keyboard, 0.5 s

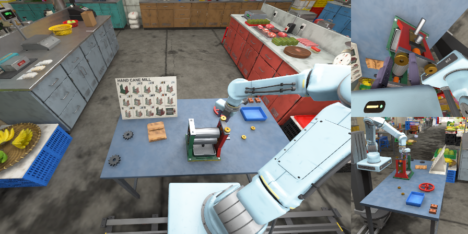R 265 532 441, 0 100 -1, 67 -1 -75, 37. Base. Head 0 49. Camera 779, 0 76 65, 100 0 0

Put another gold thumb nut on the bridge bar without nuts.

> d1 s3
